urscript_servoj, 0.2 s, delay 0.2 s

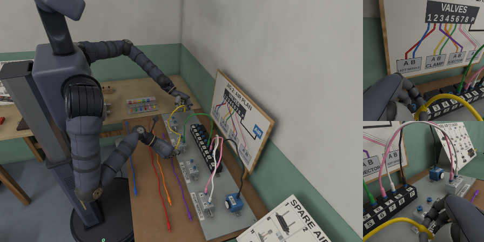R joints -16 18 -31 124 -49 -82 125, 412 -218 94, 68 8 -73, 21 -97 9, 0, tips 17 36 106, 19 56 108, 7 45 63, -10 43 56, -22 42 51. L joints 82 32 -111 95 43 -13 96, 554 -37 184, -16 -66 -73, -96 28 -5, 0, tips 16 -35 106, 19 -55 108, 7 -44 63, -10 -43 56, -22 -42 51. Torso joints 788. Base. Camera 97 -815 843, 38 68 -63, 89 -46 4
servoj([-0.2867, 0.3072, -0.5421, 2.1681, -0.8572, -1.4391, 2.1810]) # right
rq_move(255) # right
set_thumb([0.017, 0.036, 0.106]) # right
set_index([0.019, 0.056, 0.108]) # right
set_middle([0.007, 0.045, 0.063]) # right
set_ring([-0.010, 0.043, 0.056]) # right
set_little([-0.022, 0.042, 0.051]) # right
servoj([1.4323, 0.5525, -1.9316, 1.6543, 0.7505, -0.2193, 1.6837]) # left
rq_move(255) # left
set_thumb([0.016, -0.035, 0.106]) # left
set_index([0.019, -0.055, 0.108]) # left
set_middle([0.007, -0.044, 0.063]) # left
set_ring([-0.010, -0.043, 0.056]) # left
set_little([-0.022, -0.042, 0.051]) # left
set_torso([0.788])
set_base([0.000, 0.000, 0.0000])

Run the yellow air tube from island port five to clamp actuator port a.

servoj([-0.2141, 0.1532, -0.6566, 2.0245, -1.1114, -1.5668, 2.4757]) # right
set_thumb([0.020, 0.055, 0.096]) # right
set_index([0.023, 0.037, 0.094]) # right
set_ring([-0.011, 0.043, 0.057]) # right
set_little([-0.021, 0.042, 0.051]) # right
servoj([1.5012, 0.2984, -2.1447, 1.3464, 0.9470, 0.1561, 1.7866]) # left
set_thumb([0.020, -0.054, 0.094]) # left
set_index([0.023, -0.037, 0.095]) # left
set_middle([0.007, -0.045, 0.063]) # left
set_ring([-0.010, -0.043, 0.055]) # left
set_little([-0.021, -0.042, 0.051]) # left
set_base([0.000, 0.000, 0.0002])
